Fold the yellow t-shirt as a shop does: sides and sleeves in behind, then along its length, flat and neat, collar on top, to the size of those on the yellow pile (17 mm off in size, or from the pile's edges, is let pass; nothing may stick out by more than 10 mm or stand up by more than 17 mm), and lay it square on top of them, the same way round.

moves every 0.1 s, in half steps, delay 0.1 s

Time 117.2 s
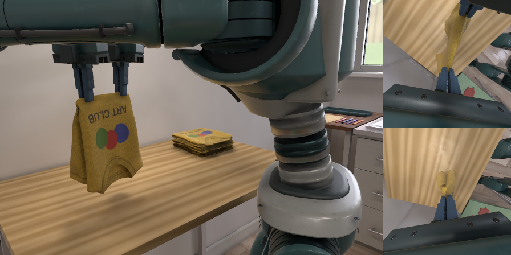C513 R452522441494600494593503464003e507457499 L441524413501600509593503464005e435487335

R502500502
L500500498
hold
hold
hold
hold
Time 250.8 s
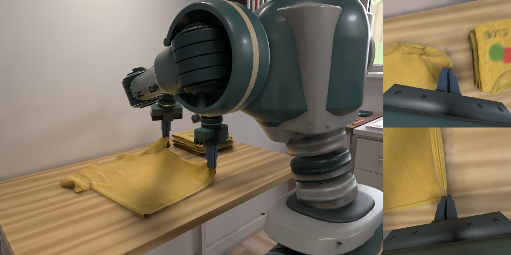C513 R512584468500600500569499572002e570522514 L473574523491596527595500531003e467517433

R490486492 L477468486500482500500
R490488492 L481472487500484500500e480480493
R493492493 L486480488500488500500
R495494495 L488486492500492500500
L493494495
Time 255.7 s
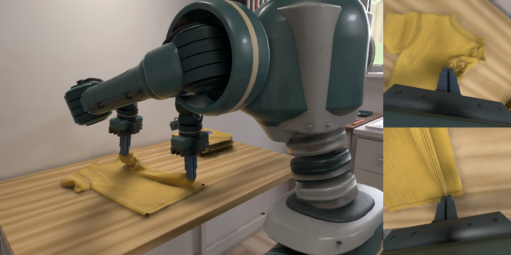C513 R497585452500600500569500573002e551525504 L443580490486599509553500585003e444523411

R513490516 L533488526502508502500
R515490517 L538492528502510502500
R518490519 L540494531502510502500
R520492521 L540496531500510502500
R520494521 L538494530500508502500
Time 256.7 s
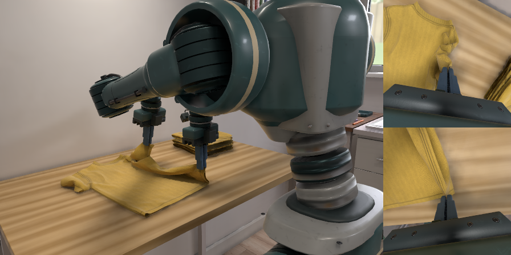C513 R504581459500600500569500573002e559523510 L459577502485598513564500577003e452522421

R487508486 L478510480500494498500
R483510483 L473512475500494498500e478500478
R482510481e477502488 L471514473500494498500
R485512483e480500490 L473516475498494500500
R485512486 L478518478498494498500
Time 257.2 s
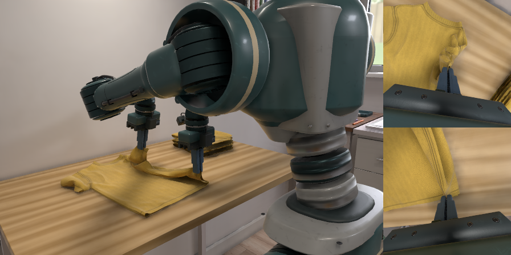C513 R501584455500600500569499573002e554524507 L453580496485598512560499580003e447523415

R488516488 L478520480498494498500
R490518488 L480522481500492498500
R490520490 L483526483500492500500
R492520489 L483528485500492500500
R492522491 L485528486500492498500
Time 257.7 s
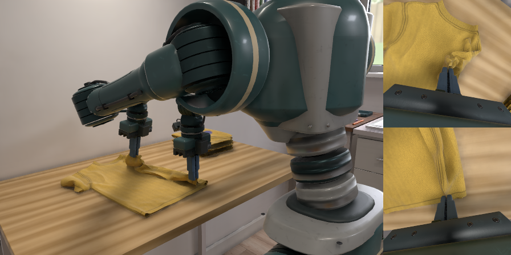C513 R498588452500600500569499573002e551527504 L448585491485598510555500583003e445526411

R493522493 L488526488500492498500
R495516495 L490520492
R497512496 L493516495498496500500
hold
hold
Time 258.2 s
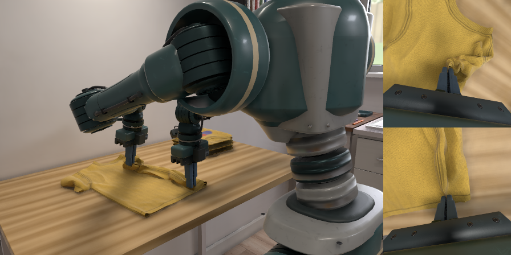C513 R496593451500600500569499573002e550529502 L445591489485599509551500586003e446528410

hold
L500500500502500500519
hold
L500500498500500500500
hold
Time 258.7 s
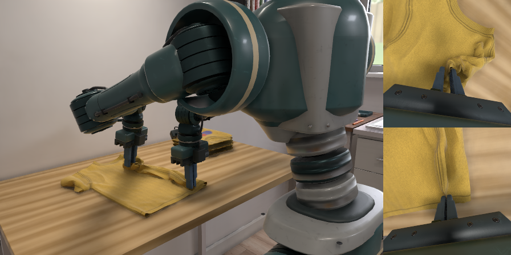C513 R496593451500600500569499573002e550529502 L445591489486599509551499586022e445528410

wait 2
L498498500
L498496498
L498492498
L497486496
L497480496
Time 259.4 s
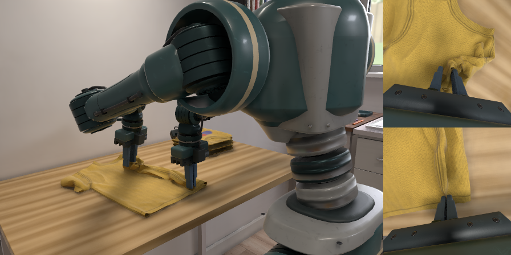C513 R496593451500600500569499573002e550529502 L445590488485599509551500586022e445527409

L495476495
L495474495
L495474497500502500500
L496476501500504502500
L492476503500508502500
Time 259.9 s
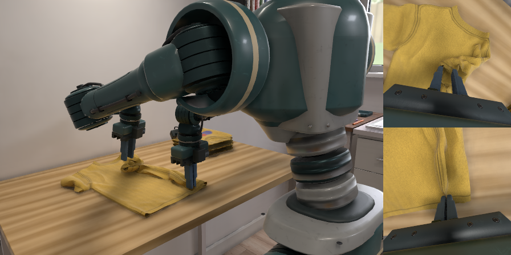C513 R496593451500600500569499573002e550529502 L444583487485598509552500586022e443525408

L489478506500510502500
L486478511502510502500
L484480515502508502500
L481478518502508502500
L481478520500510502500
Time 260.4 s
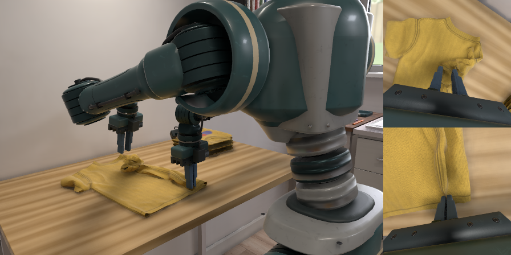C513 R496593451500600500569499573002e550529502 L440578490484598512558499581022e442522409

L483482519500508502500
L487486517500506502500
hold
hold
hold
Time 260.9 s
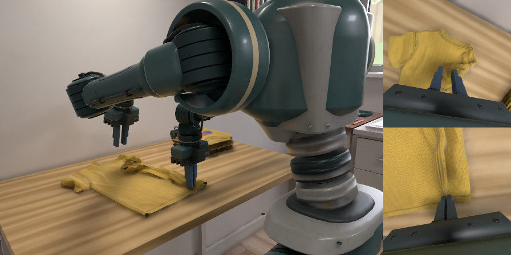C513 R496593451500600500569499573002e550529502 L437574494484598513562500578022e443520411

L506504499500502500505
L512510498500504500500
L520516496500508498500
L526520497498510498500e502506498
L528524497497510496500e502506502
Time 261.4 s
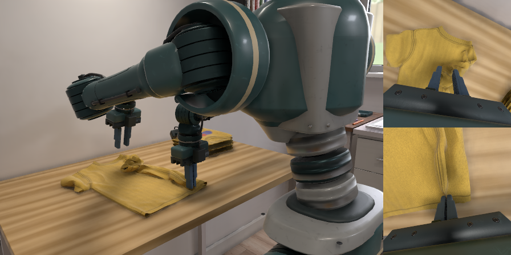C513 R496593451500600500569499573002e550529502 L440576493485598513565499576027e444521411

L526526497497512496500
L522528496497512496500
L518528497498512498500
L512530498498508498500
L508530499498506498500
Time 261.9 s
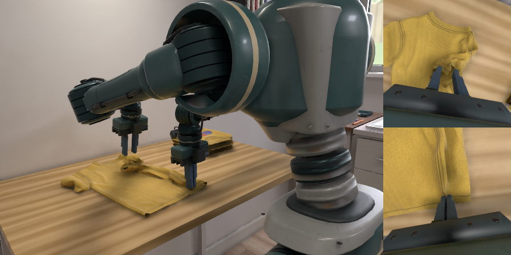C513 R496593451500600500569499573002e550529502 L446583492489599512573500569027e445524411

L504530499498504498500
L504530499
L502530500
L502528500500502498500
L500522500
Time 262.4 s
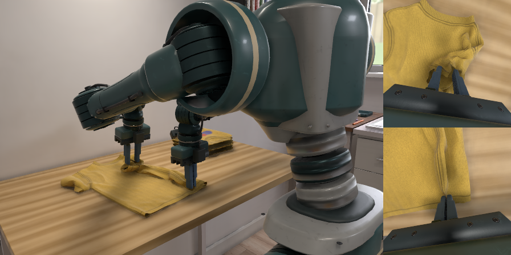C513 R496593451500600500569499573002e550529502 L447591492490599511574500567027e447528412

L500516500
hold
hold
hold
L500500500498500500497
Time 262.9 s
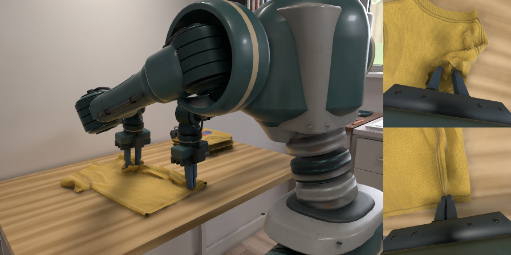C513 R496593451500600500569499573002e550529502 L447594492491599511575499566027e447529412

L500500500498500500508
L500500500500500500497
hold
L498502500500500500497
hold
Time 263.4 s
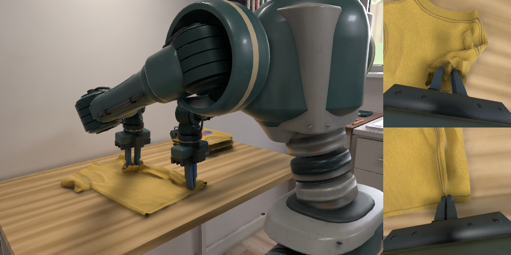C513 R496593451500600500569499573002e550529502 L447594492491599511575500566018e447529412

L500500500500500500497
hold
L500500500500500500497
hold
L500500500500500500497
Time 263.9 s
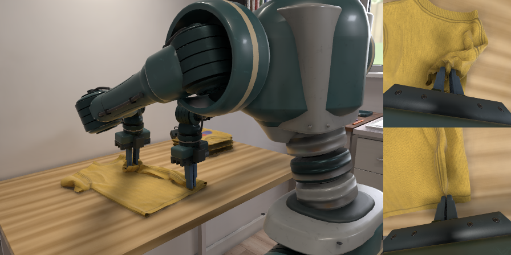C513 R496593451500600500569499573002e550529502 L447594492491599511575500566012e447529412

L500500500
L500500500500500500497
hold
hold
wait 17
L498494502500504500497
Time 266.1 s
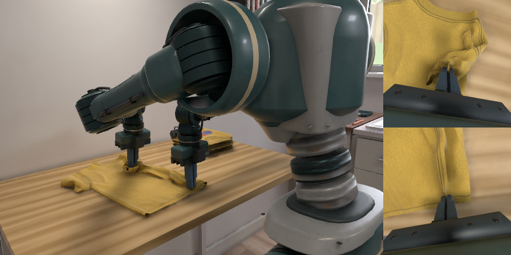C513 R496593451500600500569499573002e550529502 L447594492491599511575500566004e447529412

L496486503500508500500
L495474505500512500500
L495468505500516500506
L493460505498522500500
L489458508498524500500
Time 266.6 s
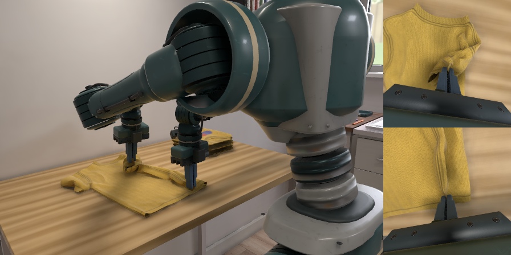C513 R496593451500600500569499573002e550529502 L445587493492599512583500556004e446525412

L487460508500526500500
L487466508500528500500
L483474505498530500500e494476503
L481482506498532500500
L472486503500534500500
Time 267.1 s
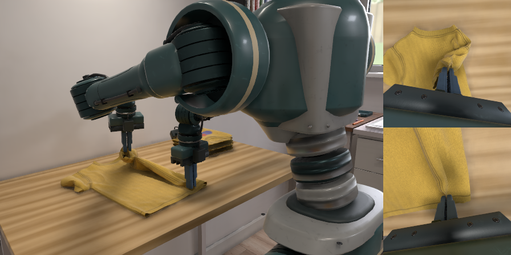C513 R496593451500600500569499573002e550529502 L441579495495599513594500533004e445520413

L465488498500536500500
L458490492500536500500
L457492490500536500500
L461496487500536500500
L465500486498534502500
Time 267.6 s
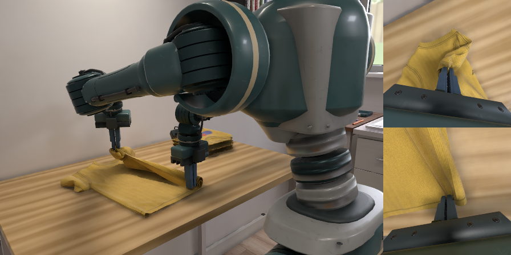C513 R496593451500600501569500573002e550529502 L431577493500599514600500501004e443518412

L469508485496530503500
L471516485496526501500
L475526486496522501500
L477532486496522503500
L480534490496520503500
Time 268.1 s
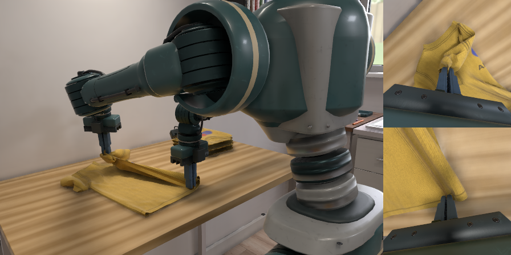C513 R496593451500600501569500573002e550529502 L425582489502599510598500478004e443519411

L482532491496516503500
L489526494498512502500
L491520494498508502500
L493512497
hold
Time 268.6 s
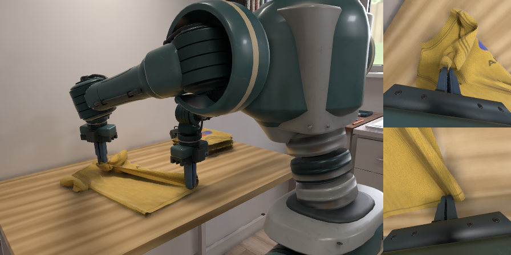C513 R496593451500600501569500573002e550529502 L422588487503600508595500469004e445522413

hold
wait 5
R506498499 L499496504
R506496501 L503492508500502502500
R509492502 L510488512
R509490502 L515486516500502502500
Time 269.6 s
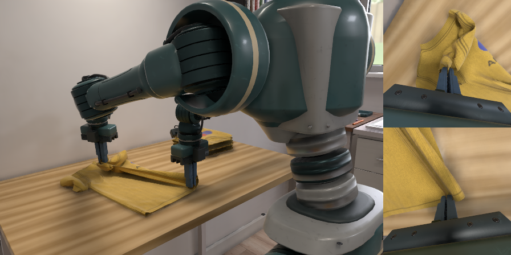C513 R496592452500600501569500573002e551528503 L424587488503600508595500468004e445521414

R511486502 L520482521
R511486504 L523480524500502500500
R513484506 L527478527500504500500
R514482508 L532478529500504502500
R514482508 L534480530500504502500
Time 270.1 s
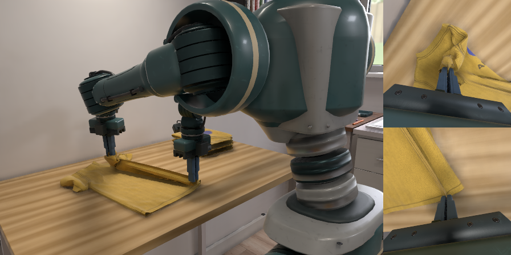C513 R499587453500600501569500573002e553526505 L430582495503600508594500465004e449519418

R514484508 L534484532500504502500
R514486510 L535486534500504500500
R514488512 L539488535500504500500
R515488514 L542490539502504502500
R515488514 L542492539502504502500
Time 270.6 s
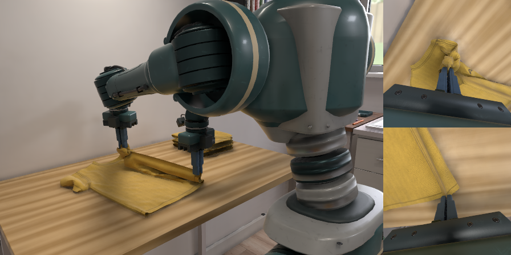C513 R502584456500600501569500573002e556524508 L440579503503600508592500462004e457517426

R514490512 L539492535500504500500
R512492512 L534494530500504500500
R508494509 L522496522500504500500
L510500510
R497502494 L498504498500502500500
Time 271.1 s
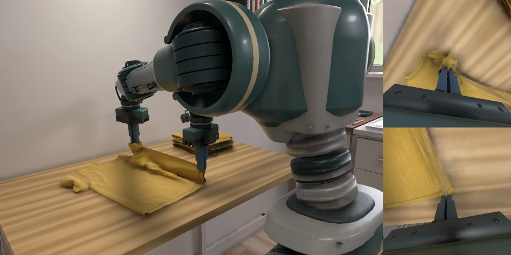C513 R504582459500600500569500573002e559523510 L447577510503600508591500459004e467514434

R490508488 L488510490
R485512483 L481516483
R482514481 L480518481
R485514483 L478520482e474508480
R485516483 L478520482
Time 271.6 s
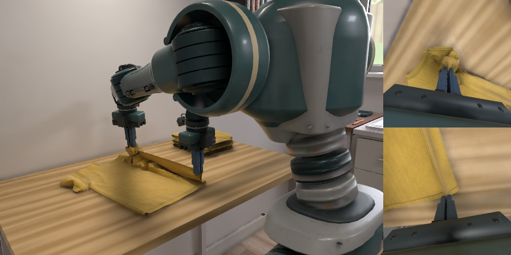C513 R501585455500600501569499573002e555525507 L443581506503600508591500459004e461516430

R487518486 L481520483
R489520486 L483524483
R490520488 L483524485
R492520489 L483522487
R493518493 L486520488
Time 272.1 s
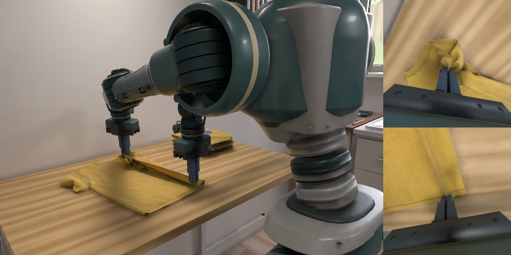C513 R498590452500600501569499573002e551528504 L438587502504600508591500459004e458519427

R495516493 L488518490
R497514492 L491514494
R497510496 L493510495
hold
R500502500
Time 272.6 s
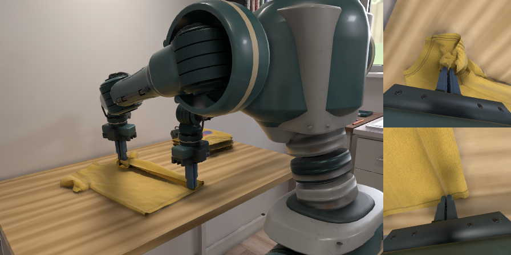C513 R497593451500600501569499573002e550529502 L436590500503600508591500459004e457521425

hold
hold
L500500500500500500529
hold
hold
hold
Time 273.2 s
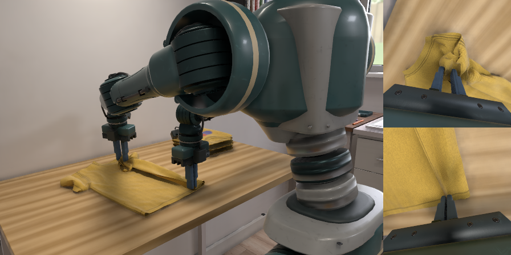C513 R497593450500600500569499573002e550529502 L436590500503600508591500459027e457521425

hold
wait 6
L500494500
L500488500
L502478498
L501474496
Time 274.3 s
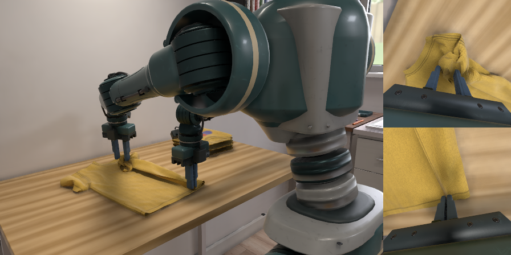C513 R497593451500600500569499573002e550529502 L436589500503600508591500459033e456520424

L501470494
L503468493
L502466487
L501468484
L499472484
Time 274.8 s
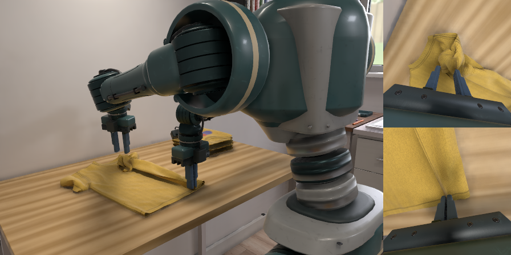C513 R497593451500600500569499573002e550529502 L437581498503600508591500459033e450518419

L499478486
L499488492
L499496496
hold
hold
